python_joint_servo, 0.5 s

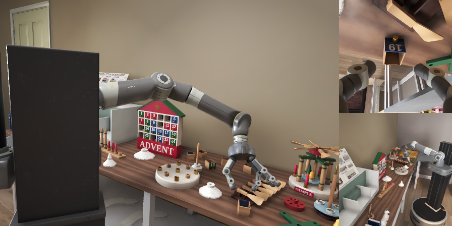R joints 70 75 -47 57 -138 -82 -134, -74 -669 96, -46 19 -87, -51 -85 8, 61, tips 0 -44 176, 30 123 159, 0 41 178, -30 123 159. Torso joints 795. Base. Camera -724 -55 517, 91 -37 -16, -37 -93 5
arm.servo_j([1.222, 1.309, -0.821, 0.990, -2.402, -1.435, -2.336])
arm.gripper.move(0.061)
arm.move_thumb(0.000, -0.044, 0.176)
arm.move_index(0.030, 0.123, 0.159)
arm.move_middle(0.000, 0.041, 0.178)
arm.move_ring(-0.030, 0.123, 0.159)
torso.move(0.795)
base.move(0.000, 0.000, 0.000)

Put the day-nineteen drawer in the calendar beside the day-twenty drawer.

arm.servo_j([1.241, 1.371, -0.818, 0.994, -2.402, -1.357, -2.369])
arm.gripper.move(0.052)
arm.move_thumb(0.000, -0.039, 0.176)
arm.move_index(0.030, 0.125, 0.157)
arm.move_middle(0.000, 0.037, 0.178)
arm.move_ring(-0.030, 0.124, 0.158)
